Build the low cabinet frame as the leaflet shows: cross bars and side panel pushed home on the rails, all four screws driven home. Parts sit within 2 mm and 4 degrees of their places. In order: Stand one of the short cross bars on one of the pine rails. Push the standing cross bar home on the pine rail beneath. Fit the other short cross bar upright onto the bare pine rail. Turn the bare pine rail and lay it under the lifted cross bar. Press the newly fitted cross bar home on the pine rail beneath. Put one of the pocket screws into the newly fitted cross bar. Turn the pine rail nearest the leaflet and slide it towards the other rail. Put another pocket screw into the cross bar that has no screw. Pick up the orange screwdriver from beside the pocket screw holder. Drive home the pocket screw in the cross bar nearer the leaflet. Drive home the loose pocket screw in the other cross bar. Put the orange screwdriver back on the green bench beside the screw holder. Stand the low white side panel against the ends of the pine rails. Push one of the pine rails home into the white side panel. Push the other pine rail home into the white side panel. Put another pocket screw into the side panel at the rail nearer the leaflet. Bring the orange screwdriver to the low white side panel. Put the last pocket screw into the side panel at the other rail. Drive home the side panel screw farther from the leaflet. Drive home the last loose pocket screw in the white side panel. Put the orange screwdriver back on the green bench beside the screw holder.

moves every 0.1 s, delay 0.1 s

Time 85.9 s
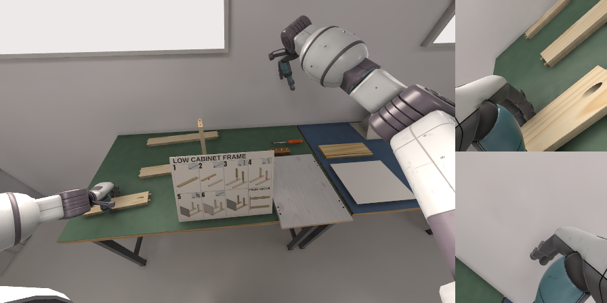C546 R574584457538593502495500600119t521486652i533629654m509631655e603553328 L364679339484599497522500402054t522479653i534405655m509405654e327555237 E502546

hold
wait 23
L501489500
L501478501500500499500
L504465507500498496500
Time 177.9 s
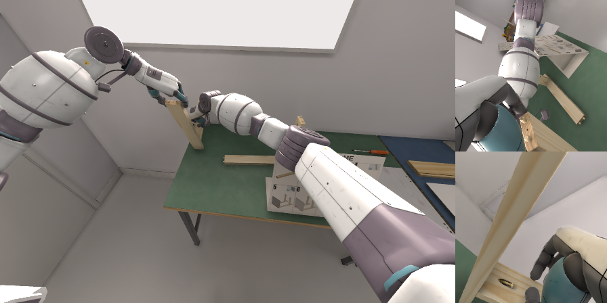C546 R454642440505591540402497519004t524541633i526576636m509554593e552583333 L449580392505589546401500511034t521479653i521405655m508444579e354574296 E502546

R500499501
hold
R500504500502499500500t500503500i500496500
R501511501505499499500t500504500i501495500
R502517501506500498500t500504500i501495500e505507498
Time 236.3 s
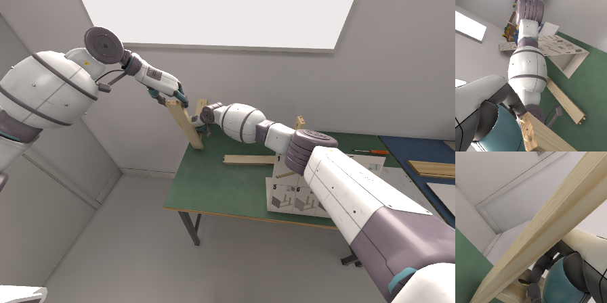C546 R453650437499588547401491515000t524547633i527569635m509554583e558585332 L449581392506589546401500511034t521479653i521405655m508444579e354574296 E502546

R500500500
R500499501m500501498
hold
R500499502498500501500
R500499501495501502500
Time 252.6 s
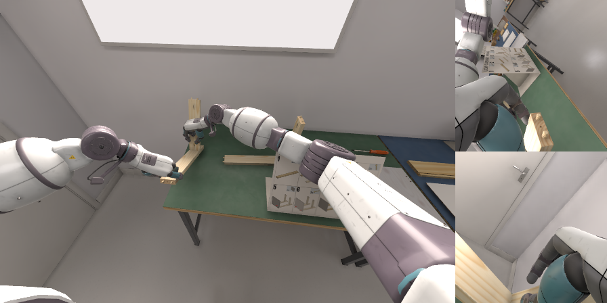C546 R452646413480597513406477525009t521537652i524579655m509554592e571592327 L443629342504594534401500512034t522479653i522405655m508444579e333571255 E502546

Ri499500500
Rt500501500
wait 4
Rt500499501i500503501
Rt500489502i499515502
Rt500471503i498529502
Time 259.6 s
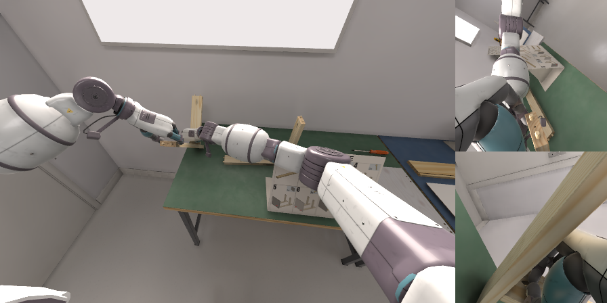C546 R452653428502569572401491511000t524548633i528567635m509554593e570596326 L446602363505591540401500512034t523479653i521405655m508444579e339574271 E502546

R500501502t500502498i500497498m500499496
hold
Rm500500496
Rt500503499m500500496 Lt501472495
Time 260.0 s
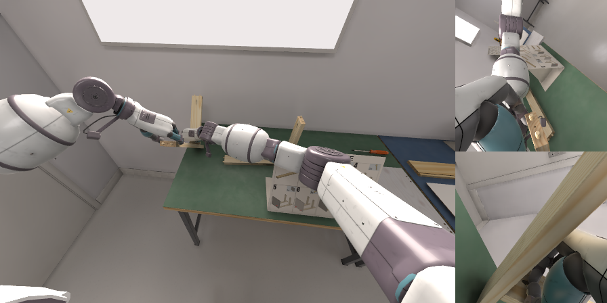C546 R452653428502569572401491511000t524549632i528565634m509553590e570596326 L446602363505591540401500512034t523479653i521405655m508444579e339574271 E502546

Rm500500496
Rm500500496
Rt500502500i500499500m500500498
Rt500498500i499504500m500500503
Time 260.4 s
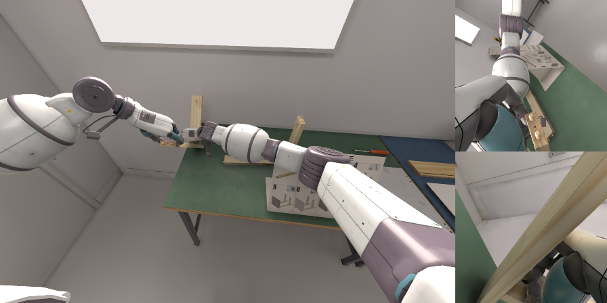C546 R452653428502569572401491511000t524549632i528565634m509554585e570596326 L445602363505591540401500511034t523479653i521405655m508444579e339574271 E502546

Rt500493501i499509501m500501505
Rt500492501i499510501m500501505
Rt500492501i499509501m500502504
Rt500493501i499506501m500500504
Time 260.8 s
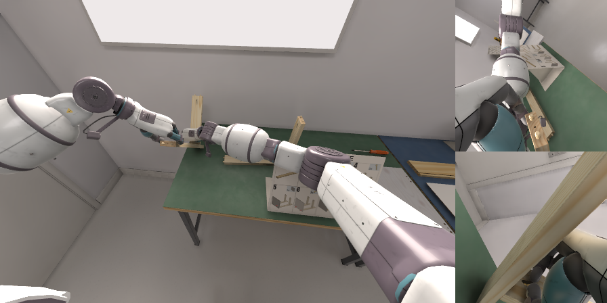C546 R452653428502569572401491511000t524545632i527572634m509554589e570596326 L445602363505591541401500511034t522479653i521405655m508444579e339574271 E502546

Rt500494501
Ri499502501
R500500499
R500498498t500500501
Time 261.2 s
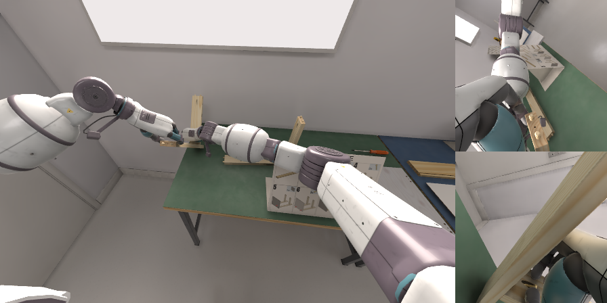C546 R452653428502569572401491511006t524540632i526577635m509554593e570596326 L445602363505591540401500511034t522479653i521405655m508444579e339574271 E502546

R500494499t500504500i500498499m500500498
R500489502t501507498i501496498m500499496
R500489503i501496498 Lt501473494i504526495
R500494502t500498501i500501501m500500502
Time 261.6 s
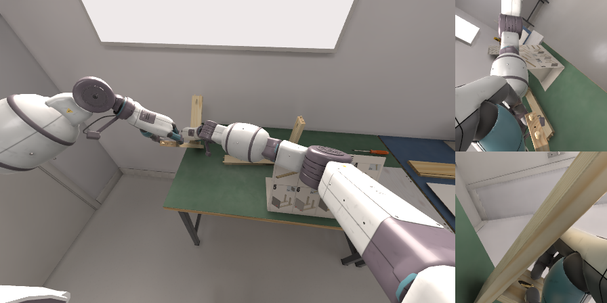C546 R452650428502569572401491511003t524542633i526576635m509554591e570595326 L445602363505591540401500511034t522479653i521405655m508444579e339574271 E502546

Rt500499501i500500501m500501502
Rt499497501i499501501m500501503
hold
R500500500
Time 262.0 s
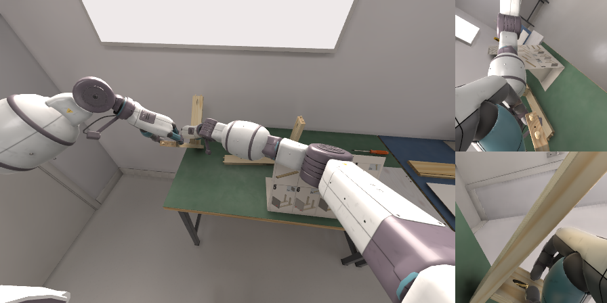C546 R452649428502569572401491511003t524542633i526576635m509554592e571594326 L445602363505591540401500511034t522479653i522405655m508444579e339574271 E502546

R501502500500502499500
R502505500500503497500
R502505500500504496500
R502504500500503497500
R502502499
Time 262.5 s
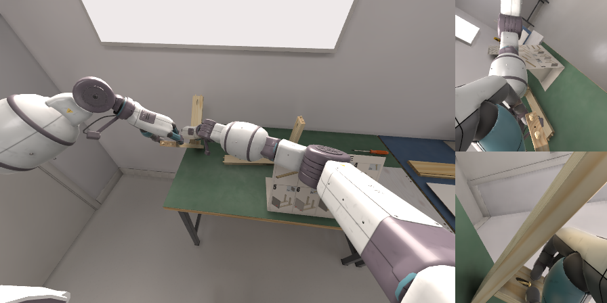C546 R453650428506569572401494514004t524541633i526576635m509554593e569595326 L445602363505591540401500511034t522479653i522405655m508444579e339574271 E502546

R503501499
R503499500
R502500500
R501500500
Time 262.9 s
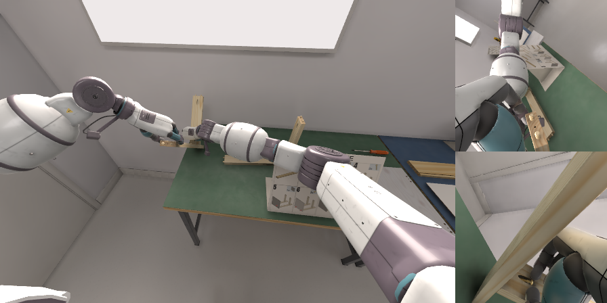C546 R454651428508569572401495516004t524541633i526576635m509554593e569596326 L445602363505591541401500511034t522479653i522405655m508444579e339574271 E502546

hold
hold
R499498498
R498496497500501499500
R498496496501503497500
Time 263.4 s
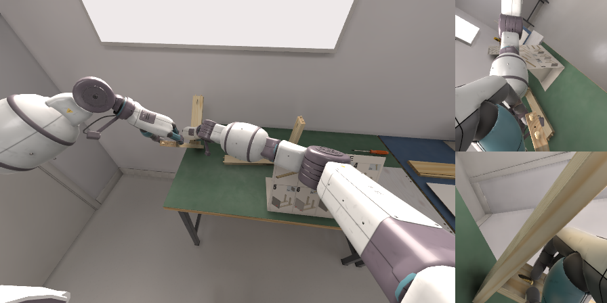C546 R454651428508569572401495516004t524541633i526576635m509554593e570596326 L445602363505591540401500511034t522479653i522405655m508444579e339574271 E502546

R498497497503506494500
R498497497504507493500
R498496498504507493500
R500497499503505495500
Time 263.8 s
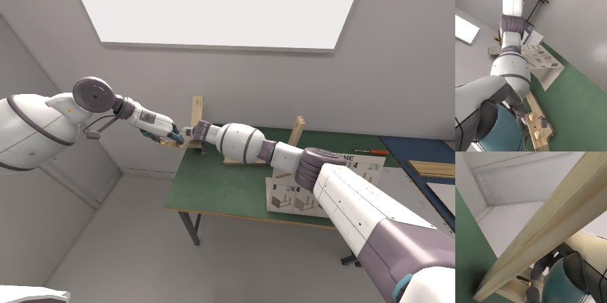C546 R453649427517566573402501522004t524541633i526576635m509554593e567598325 L445602363505591540401500511034t522479653i522405655m508444579e339574271 E502546

hold
hold
Rt500502500i500499500
Rt500505500i500495500
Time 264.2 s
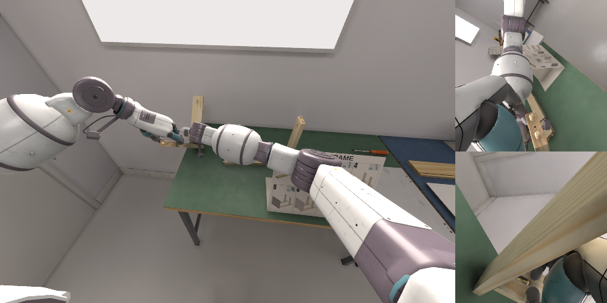C546 R454648427523563574404504526004t524541633i526576635m509554593e565599325 L445602363505591540401500511034t522479653i522405655m508444579e339574271 E502546

hold
Ri500495500
Rt500503500i500495500
Ri500495500
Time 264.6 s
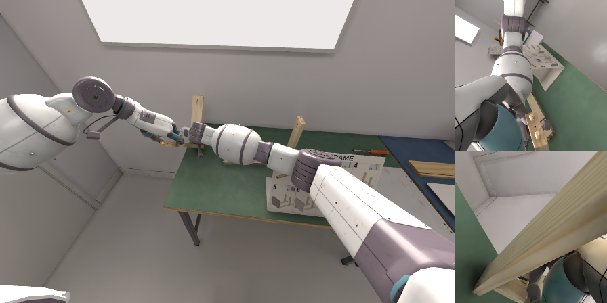C546 R454648427523563574404504526000t524546633i527571635m509554593e565599325 L445602363505591540401500511034t522479653i522405655m508444579e339574271 E502546

Rt500503500i500495500
Rt500503500i500497500
Rt500504500i500498500
Rt501500500
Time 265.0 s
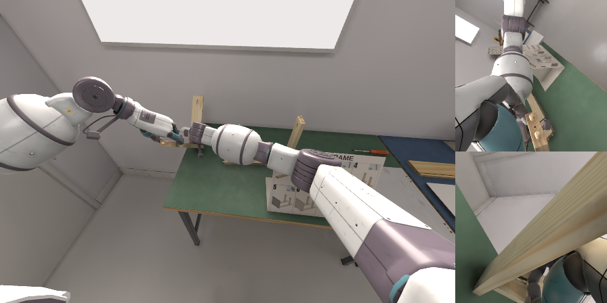C546 R454648427523563574404504526000t524548633i528566636m509554593e565599325 L445602363505591540401500511034t522479653i522405655m508444579e339574271 E502546

Rt501501499i501497499m500500498
Rm500500496
Rt500502499
Rm500500496
Ri500498499m500500497
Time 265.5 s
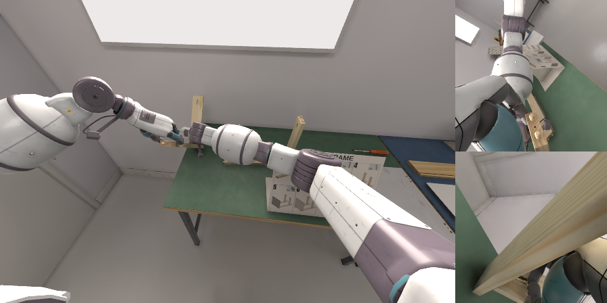C546 R454648427523563574404504526000t524549633i528565636m509555589e565599325 L445602363505591540401500511034t522479653i522405655m508444579e339574271 E502546

R500501501m500500497
R499501502
R499502503
hold
R501502501
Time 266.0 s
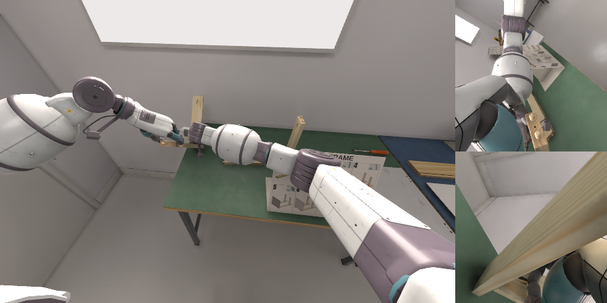C546 R453649427523563574404504526000t524549633i528565636m509555586e564599325 L445602363505591540401500511034t522479653i522405655m508444579e339574271 E502546

hold
hold
hold
R499499501
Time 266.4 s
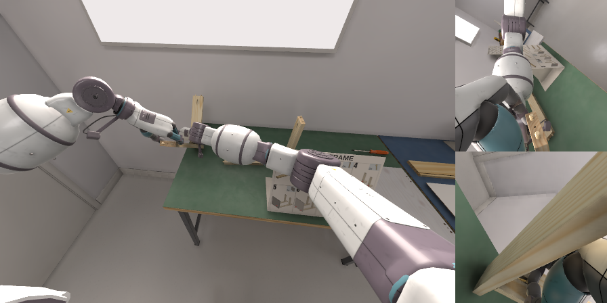C546 R454649428523563574404504526000t524549633i528565636m509555586e564599325 L445602363505591540401500511034t522479653i522405655m508444579e339574271 E502546

R499498502
R499499502
hold
R500501500t500501499
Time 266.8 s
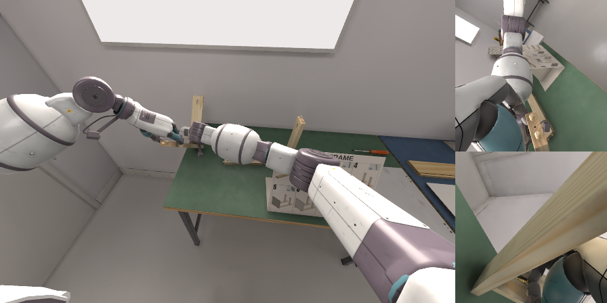C546 R453649428523563574404504526000t524549633i528565636m509555586e563598325 L445602363505591540401500511034t522479653i522405655m508444579e339574271 E502546

hold
hold
R500501501i500499499
R500501502
hold
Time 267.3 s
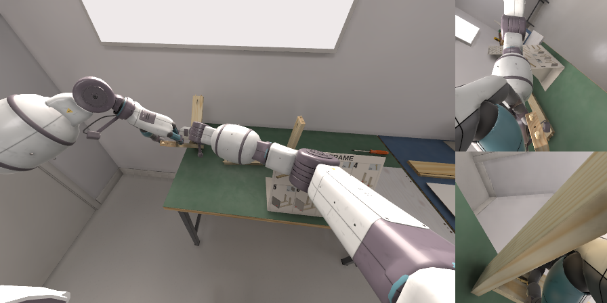C546 R453649429523563574404504526000t524548633i528565635m509555586e563598325 L445602363505591541401500511034t522479653i522405655m508444579e339574271 E502546

hold
hold
hold
hold
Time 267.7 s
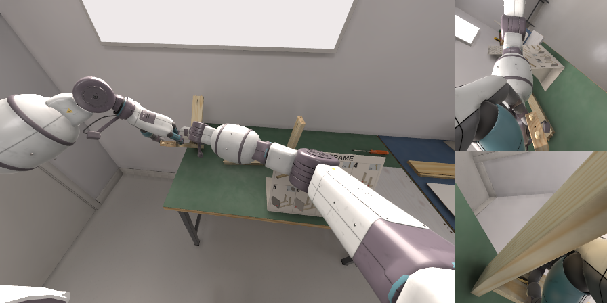C546 R453649429523563574404504526000t524548633i528565635m509555586e563598325 L445602363505591540401500511034t522479653i522405655m508444579e339574271 E502546

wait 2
R500500501
hold
R499500501
hold
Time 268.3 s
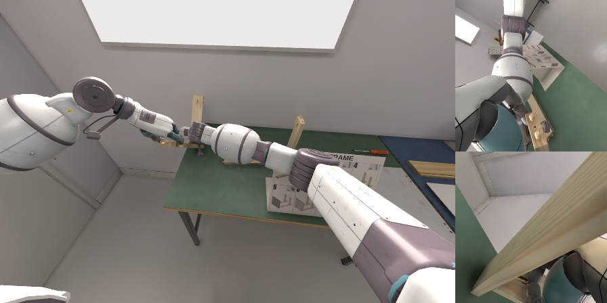C546 R453649429523563574404504526000t524548633i528565635m509555586e563598325 L445602363505591540401500511034t522479653i522405655m508444579e339574271 E502546

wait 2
R500500500
Rt500501500
R500499499
hold
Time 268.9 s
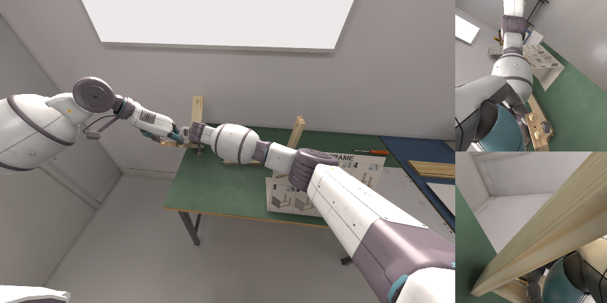C546 R453649429523563574404504526000t524548633i528565635m509555586e563598325 L445602363505591540401500511034t522479653i522405655m508444579e339574271 E502546

R500498499
R500498498
hold
hold
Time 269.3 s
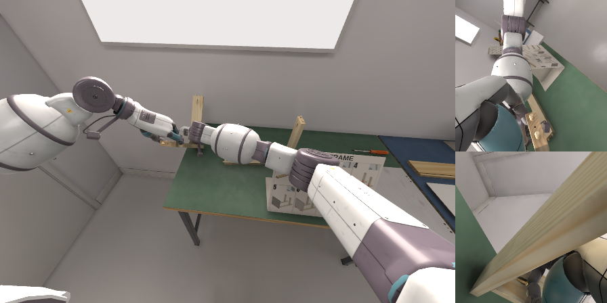C546 R453649428523563574404504526000t524548633i528565635m509555586e563598325 L445602363505591540401500511034t522479653i522405655m508444579e339574271 E502546

hold
R502500500500495505500e512498499
R503501500501491509500
R505501502501493507500
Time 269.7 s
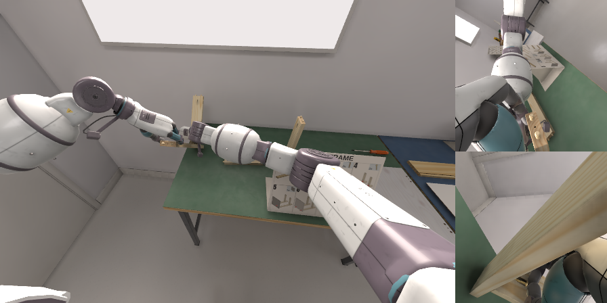C546 R453649428520564575403502524000t524548633i528565635m509555586e565598325 L446602363505591540401500511034t522479653i522405655m508444579e340574271 E502546

R502503501
R500501501500499501500
R499502501
hold
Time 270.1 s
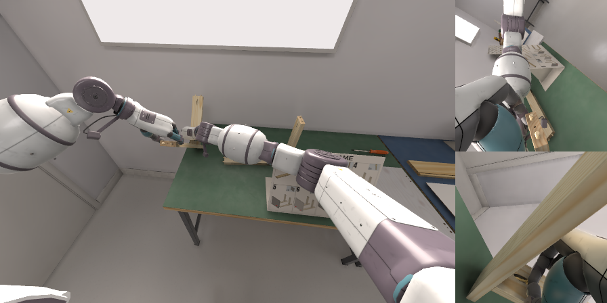C546 R453649429511564576402496518000t524548633i528565635m509555586e568598325 L445602363505591541401500511034t522479653i522405655m508444579e339574271 E502546

R500501501
hold
hold
hold
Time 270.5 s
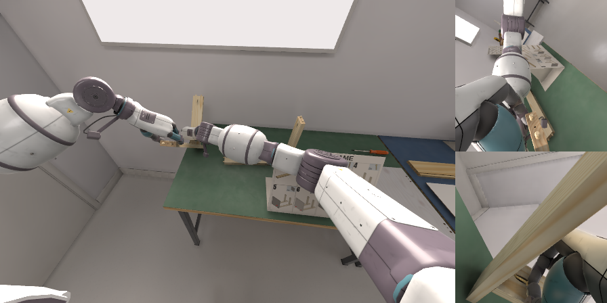C546 R453649429511564576402496518000t524548633i528565635m509555586e568598325 L445602363505591541401500511034t522479653i522405655m508444579e339574271 E502546

hold
hold
hold
hold
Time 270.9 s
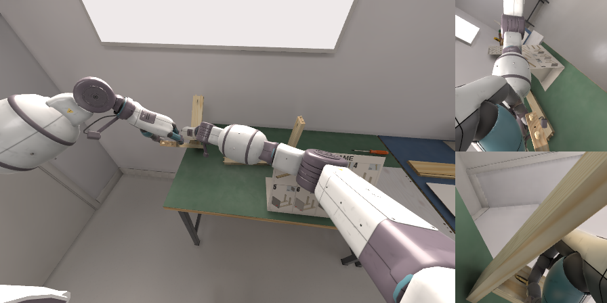C546 R453649429511564576402496518000t524548633i528565635m509555586e569598325 L445602363505591540401500511034t522479653i522405655m508444579e339574271 E502546

hold
R499501501
hold
hold
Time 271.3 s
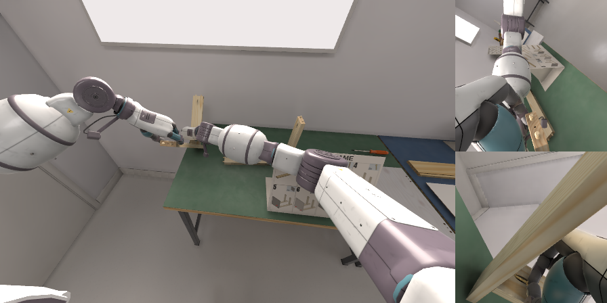C546 R453649429511564576402496518000t524548633i528565635m509555586e568598325 L445602363505591540401500511034t522479653i522405655m508444579e339574271 E502546

hold
hold
R500499499
hold
R502499499
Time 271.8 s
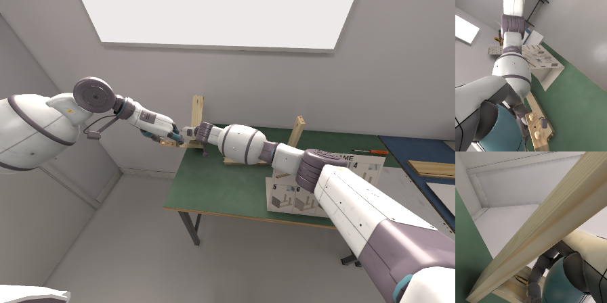C546 R453649429511564576402496518000t524548633i528565635m509555586e568598325 L445602363505591540401500511034t522479653i522405655m508444579e339574271 E502546

R504499499
R504500499
R502501500
R500501501
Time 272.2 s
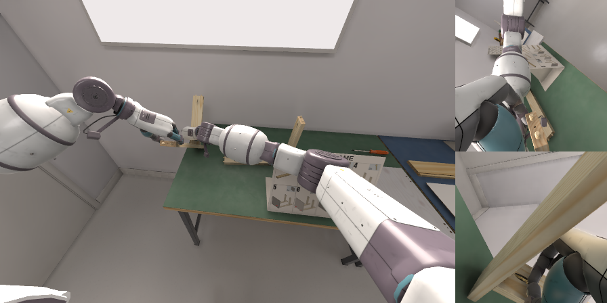C546 R454649429511564576402496518000t524548633i528565635m509555586e570598324 L445602363505591540401500511034t522479653i522405655m508444579e339574271 E502546

R500501501
R500501501
hold
hold
R500501501
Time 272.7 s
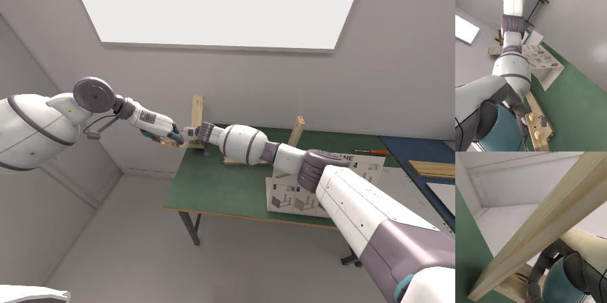C546 R454649429511564576402496518000t524548633i528565635m509555586e569599325 L445602363505591540401500511034t522479653i522405655m508444579e339574271 E502546

hold
R499501501
hold
hold
hold
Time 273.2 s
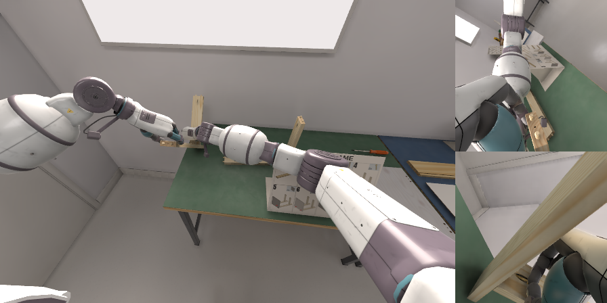C546 R454650429511564576402496518000t524548633i528565635m509555586e569599325 L445602363505591540401500511034t522479653i522405655m508444579e339574271 E502546

hold
R500500501
hold
R499500501
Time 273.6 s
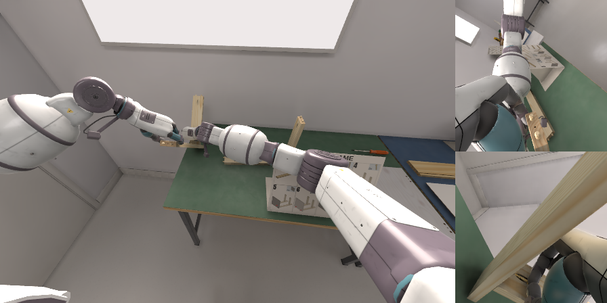C546 R454649429511564576402496518000t524548633i528565635m509555586e569599324 L445602363505591541401500511034t522479653i522405655m508444579e339574271 E502546

hold
hold
hold
R500501500
hold
